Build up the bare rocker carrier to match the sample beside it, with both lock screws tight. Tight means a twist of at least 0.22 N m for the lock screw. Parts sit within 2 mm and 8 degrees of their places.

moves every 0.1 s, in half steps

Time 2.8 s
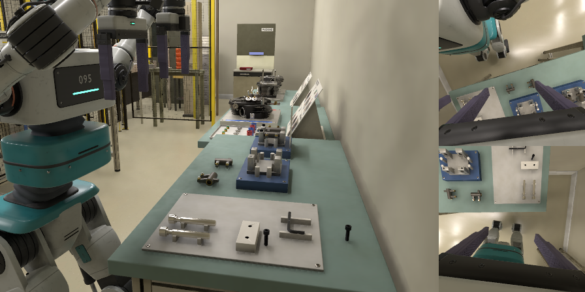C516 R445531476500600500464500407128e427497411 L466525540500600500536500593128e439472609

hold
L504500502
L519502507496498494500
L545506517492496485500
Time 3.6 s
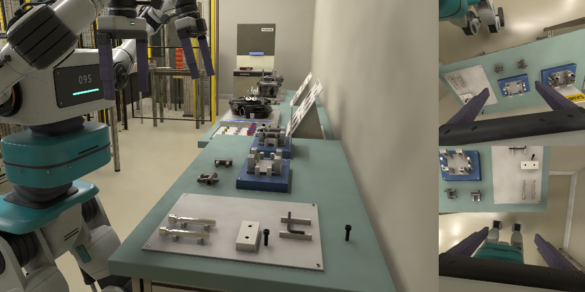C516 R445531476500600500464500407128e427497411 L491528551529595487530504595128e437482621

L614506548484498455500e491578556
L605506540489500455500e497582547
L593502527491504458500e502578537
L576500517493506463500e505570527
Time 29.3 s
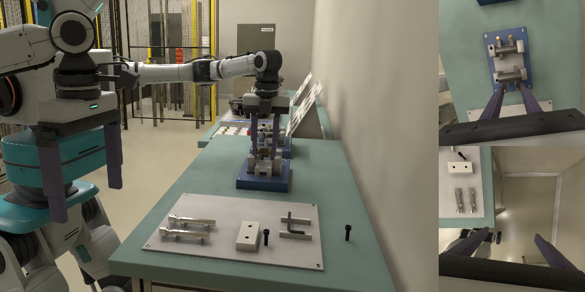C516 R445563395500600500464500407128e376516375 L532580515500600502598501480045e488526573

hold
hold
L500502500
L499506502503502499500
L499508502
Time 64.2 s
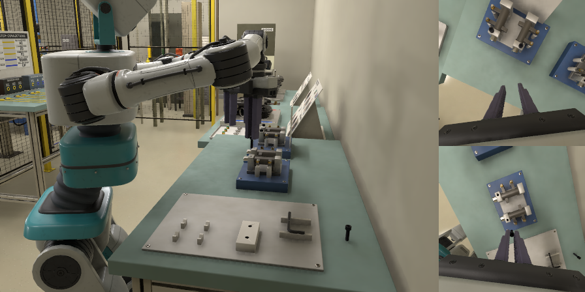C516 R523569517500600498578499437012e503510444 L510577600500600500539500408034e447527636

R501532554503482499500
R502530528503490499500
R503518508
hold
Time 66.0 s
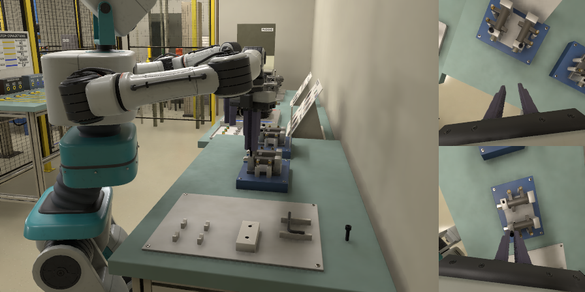C516 R523579523500600499582500442012e505516451 L510576600500600500539500408034e447527636

R500510500
R500510500
R500510500
R500510500
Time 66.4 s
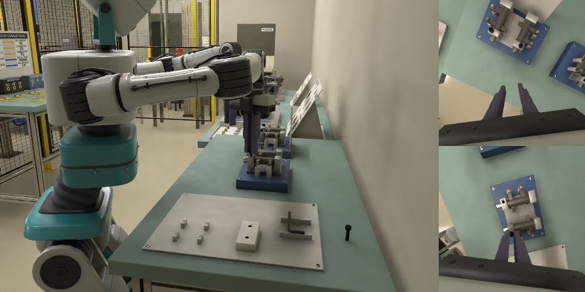C516 R523581523500600499582500442012e505517451 L510576600500600500539500408034e447527636

R500510500
hold
R500500500
hold
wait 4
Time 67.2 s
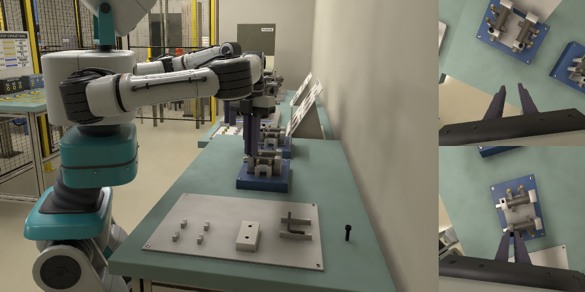C516 R523582523500600499582500442012e505518450 L510576600500600500539500408034e447527636

R500500500500546500500
R500500500500594500500
R500500500502610501500
R500500500502610501500
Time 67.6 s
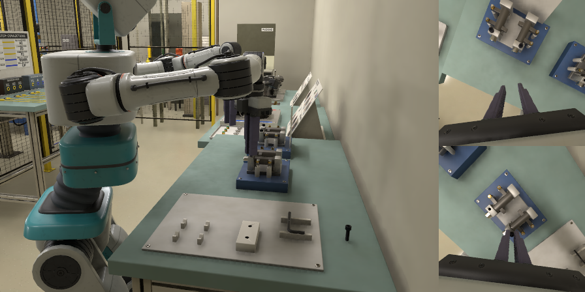C516 R523582523500600499548500412012e505517450 L510576600500600500539500408034e447527636

R500500500500610500500
R498500499500610500500
R498500499500610500500e497486496
R498500499500610500500
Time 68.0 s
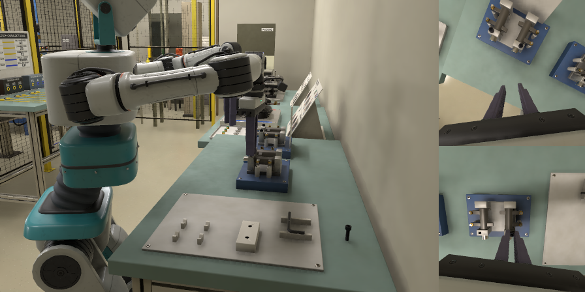C516 R523582523499600500457500410012e505515450 L510577600500600500539500408034e447527636

R498500499500610500500
R498500499501612503500
R498500499501612503500
R498500499500610500500
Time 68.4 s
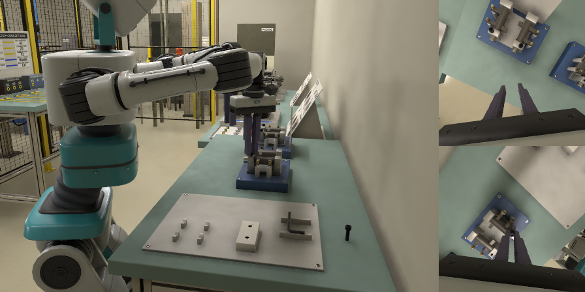C516 R523582523499600501404499473012e504514450 L510576600500600500539500408034e447527636

R498500499500610500500
R498500499499612502500e496482500
R498500499499612502500
R498500499500610500500
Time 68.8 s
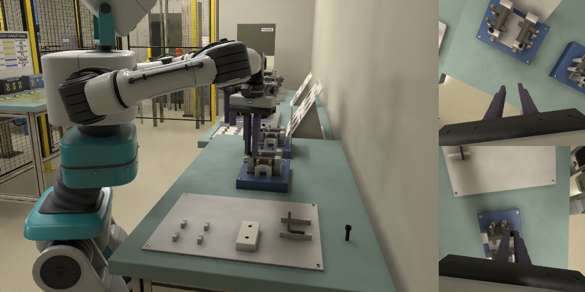C516 R523582523500600501416499555012e504510450 L510576600500600500539500408034e447527636

R498500499500610500500
R498500499499610502500
R498500499499610502500
R498500499500612500500
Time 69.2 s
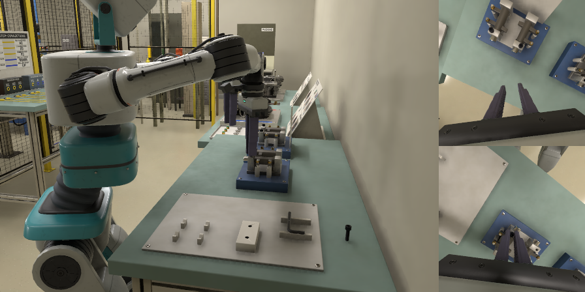C516 R523582523500600501475499597012e503508450 L510576600500600500539500408034e447527636

R498500499500612500500e493476505
R498500499500610500500
R498500499500610500500
R500500500501610503500
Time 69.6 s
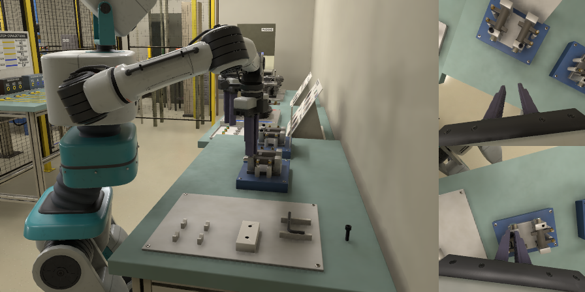C516 R523582523501600501565499576012e502503451 L510576600500600500539500408034e447527636

R500500500501610503500
R500500500500604500510
R500500500498564499506
R500500500500522500500
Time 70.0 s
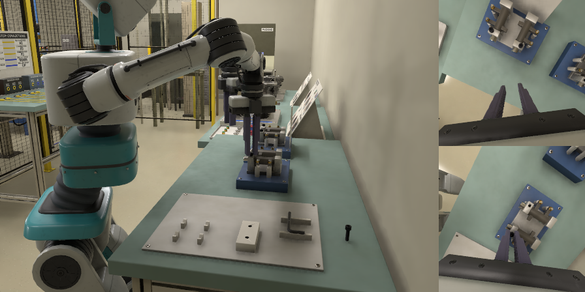C516 R523582523501600500599499517012e500500453 L510576600500600500539500408034e447527636

R500500500500504500500
hold
hold
R500500500500492500500
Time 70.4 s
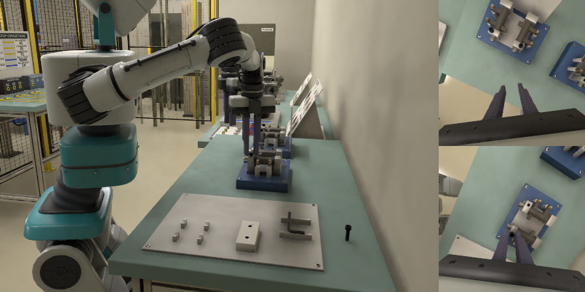C516 R523582523501600500599499515018e500500453 L510576600500600500539500408034e447527636

R500500500500452500500
R500500500500410500500
R500500500500392500500
R500500500500388500500
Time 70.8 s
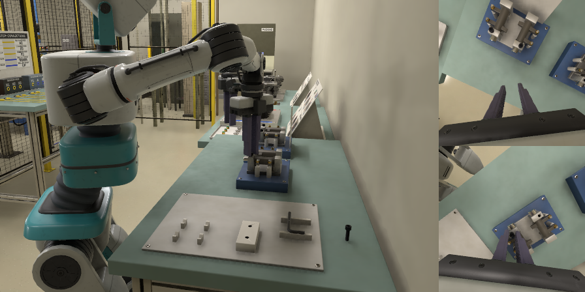C516 R523582523501600500581499558018e502503451 L510576600500600500539500408034e447527636

R500500500500388500500
R500500500500388500500
R500500500501388498500
R499500502501388498500e504510497
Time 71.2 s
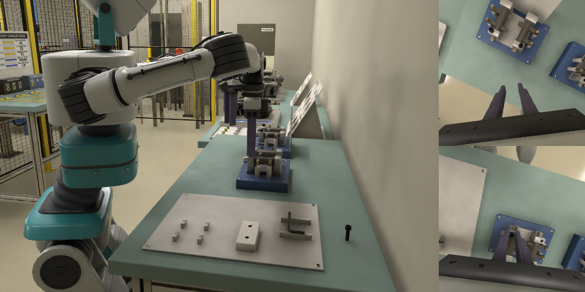C516 R523582523500600501498499600018e503507450 L510576600500600500539500408034e447527636

R500500500500388500500
R500500500500388500500
R500500500500388500500
R500500500498388499500
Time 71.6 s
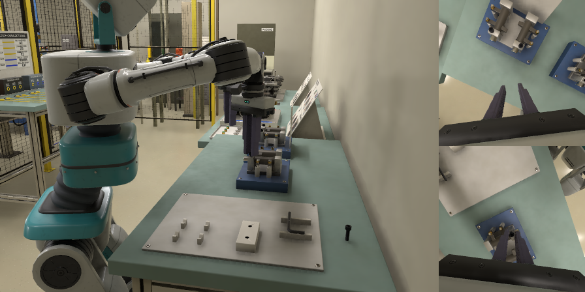C516 R523582523500600501430499572018e504510450 L510576600500600500539500408034e447527636

R500500500500388500500
R500500500500388500500
R500500500500390500500
R500500500500388500500e501504503
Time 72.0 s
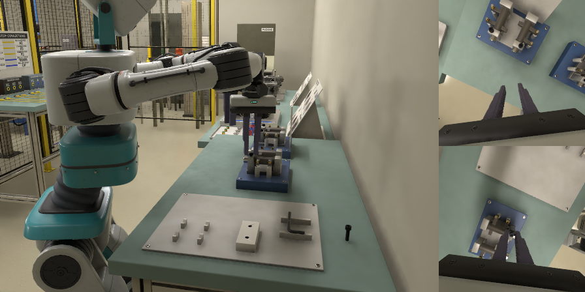C516 R523582523499600501401499484018e504514450 L510576600500600500539500408034e447527636

R500500500500388500500
R500500500500388500500
R500500500500388500500
R500500500500388500500
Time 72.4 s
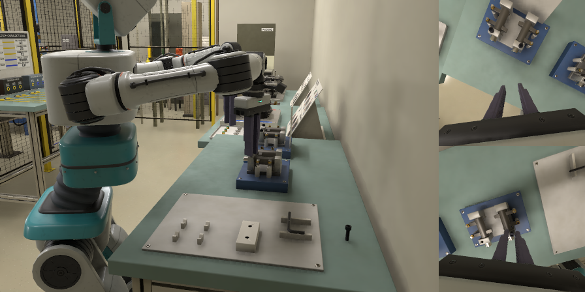C516 R523582523499600500448500415018e505515450 L510576600500600500539500408034e447527636

R500500500500388500500
R500500500500388500500
R498500499500388500500
R500500500501388498500
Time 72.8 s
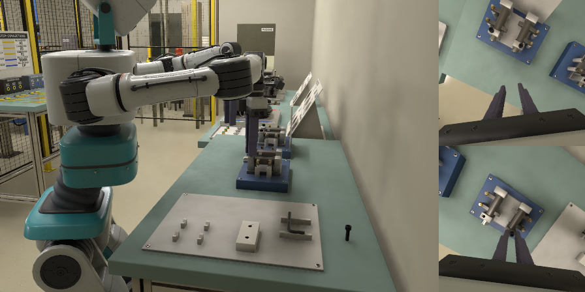C516 R523582523499600500520500402018e505518450 L510576600500600500539500408034e447527636

R502500501501390498500
R500500500498396499482
R500500500498436499500
R500500500500478500500
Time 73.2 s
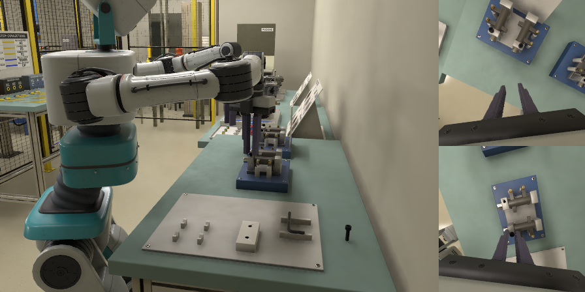C516 R523582523500600500584500445018e505519450 L510576600500600500539500408034e447527636

hold
hold
hold
hold
hold
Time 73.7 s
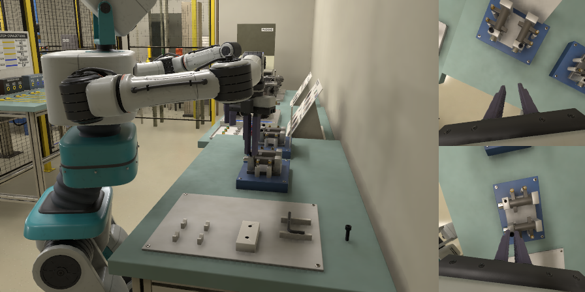C516 R523582523500600500586500449012e505519450 L510576600500600500539500408034e447527636

R500500500500548500500e498490499
R500500500500596500500
R500500500500610500500
R500500500500612500500
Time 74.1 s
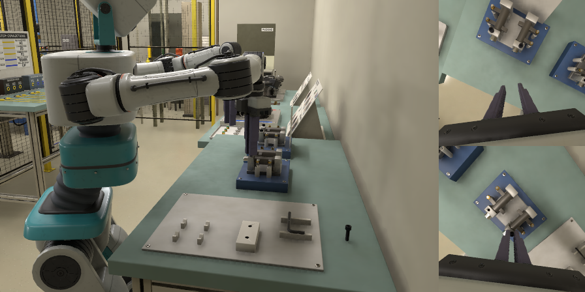C516 R523582523500600500544500410011e505517450 L510576600500600500539500408034e447527636

R500500500501612498500
R500500500501612498500
R500500500500612500500
R500500500502612501500e498486499
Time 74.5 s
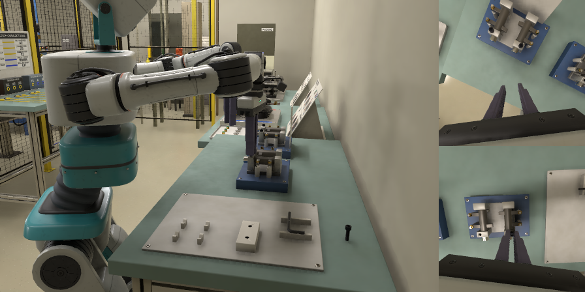C516 R523582523500600499451499413011e505516450 L510576600500600500539500408034e447527636

R500500500500612500500
R500500500500612500500
R500500500501612498500
R500500500501612498500
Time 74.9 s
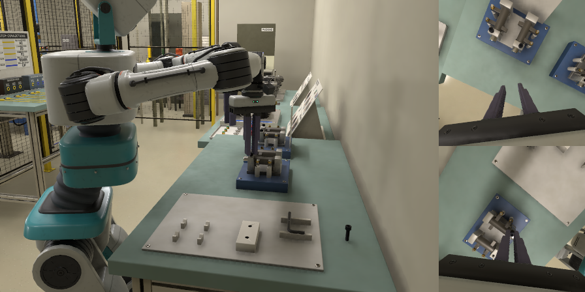C516 R523582523500600500405500469011e504513450 L510577600500600500539500408034e447527636

R500500500500612500500
R498500499500612500500
R498500499501612498500e496480500
R498500499500612500500
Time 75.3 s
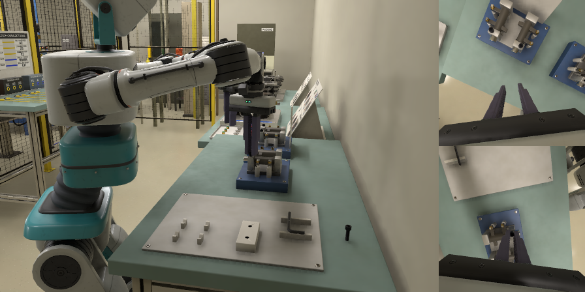C516 R523582523500600500415500552011e504511450 L510577600500600500539500408034e447527636

R498500499500612500500
R498500499500612500500
R498500499500612500500
R498500499500614500500
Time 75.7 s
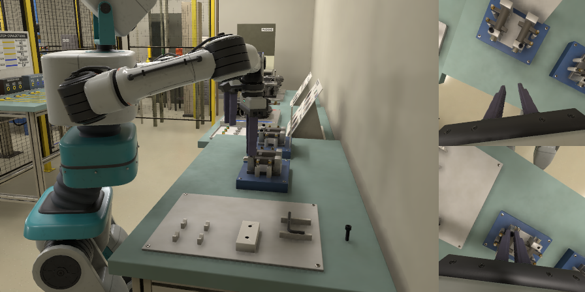C516 R523582523500600500495500600011e503508451 L510576600500600500539500408034e447527636

R498500499500614500500
R498500499500612500500
R498500499500612500500e493478505
R498500499500612500500
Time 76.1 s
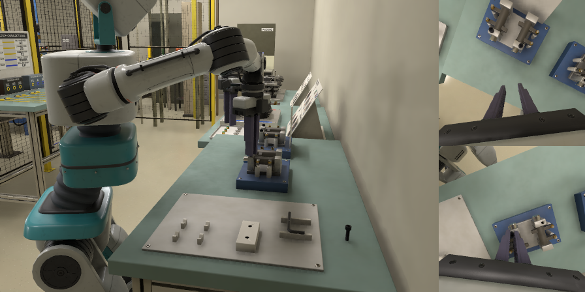C516 R523582523500600500565500576011e502504452 L510576600500600500539500408034e447527636

R498500499500612500500
R500500500500604500510
R500500500500564500507
R500500500500522500500
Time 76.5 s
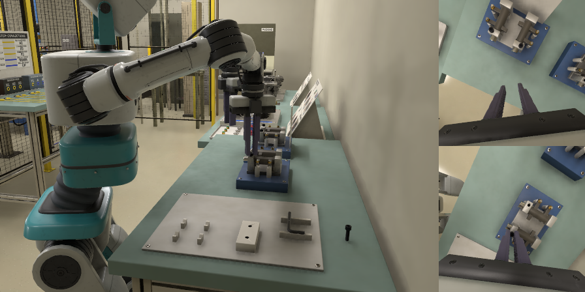C516 R523582523500600500599500515012e501501453 L510576600500600500539500408034e447527636

hold
hold
R500500500
R500500500500492500500
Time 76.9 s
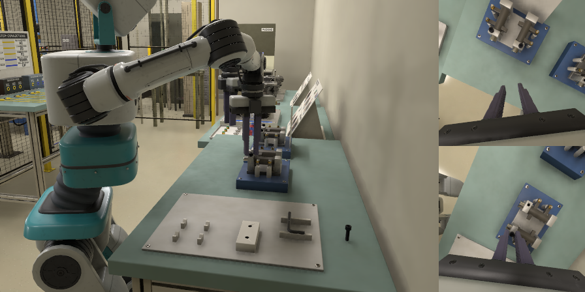C516 R523582523500600500599500516018e501501453 L510576600500600500539500408034e447527636

R500500500500452500500
R500500500500410500500
R500502500500392500500
R500500500500388500500
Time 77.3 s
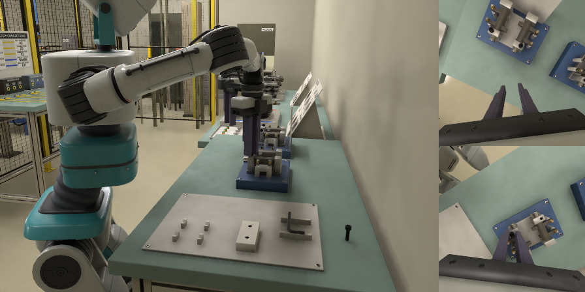C516 R523582523500600500575500566018e502504452 L510576600500600500539500408034e447527636

R500500500500388500500
R500500500500388500500
R500500500500388500500
R500500500500388500500
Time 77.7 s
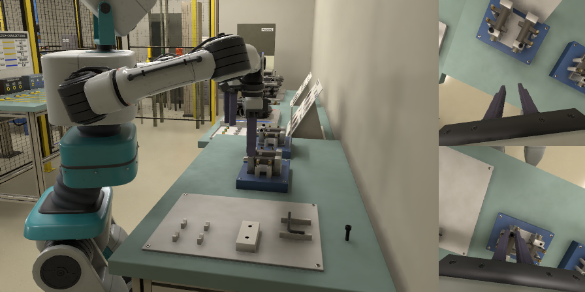C516 R523582523500600500498500600018e503508450 L510576600500600500539500408034e447527636

R500500500500388500500e502506501
R500500500500388500500
R500500500500388500500
R500500500500388500500
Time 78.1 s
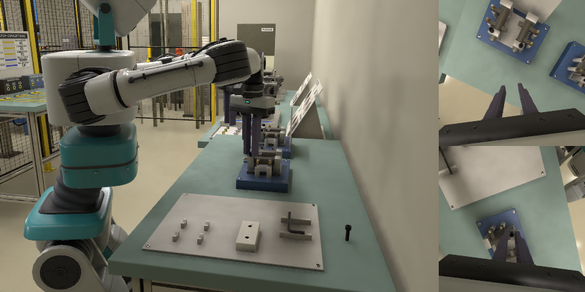C516 R523582523500600500417500555018e504510450 L510576600500600500539500408034e447527636

R500500500500388500500
R500500500498390499500
R500500500498390499500
R500500500499388502500
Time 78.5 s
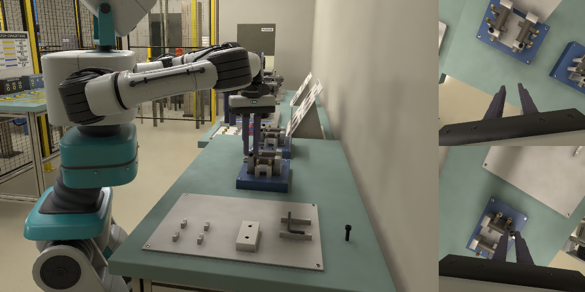C516 R523582523500600500404500474018e504513450 L510576600500600500539500408034e447527636

R500500500499388502500
R500502500500388500500
R500502500500388500500
R500500500500388500500e501502503
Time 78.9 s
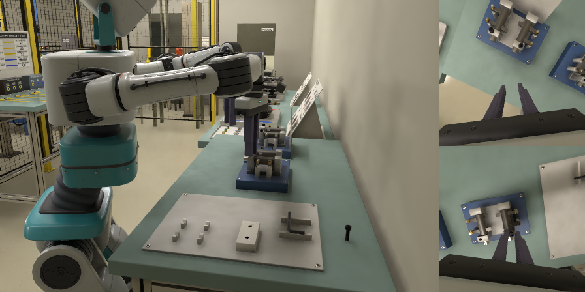C516 R523583523500600500457500410018e505516450 L510576600500600500539500408034e447527636

R500500500500388500500
R500500500498388499500
R500500500497388501500
R500500500499388502500
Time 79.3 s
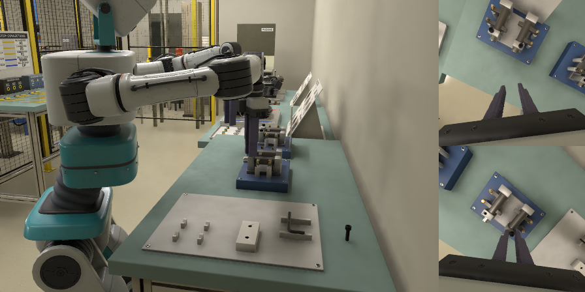C516 R523583523500600499541500409018e505517450 L510576600500600500539500408034e447527636

R500500500500388500500
R500500500500396500482
R500500500500436500500
R500500500500478500500
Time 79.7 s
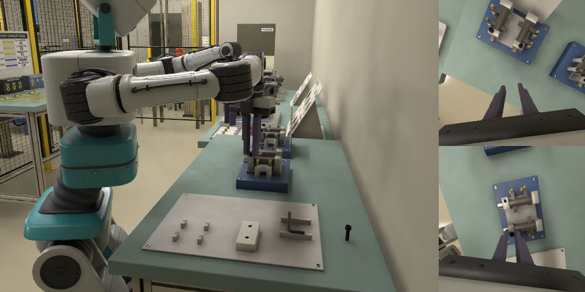C516 R523582523500600500586500448016e505519450 L510576600500600500539500408034e447527636

R500500500
hold
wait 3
R500500500500548500500
R500500500500596500500
